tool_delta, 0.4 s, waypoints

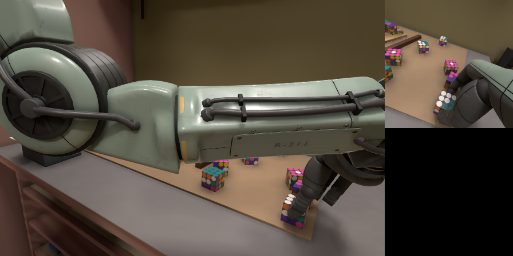R 213 252 379, -28 94 20, 59 0 81, 21, tips 20 28 149, 20 83 150, 8 52 88, -13 48 78. Base. Camera 296, 1 28 96, 100 -4 0

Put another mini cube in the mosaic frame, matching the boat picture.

R502500495500500500484t501512497i502486497m500500493r500500495 B500500500
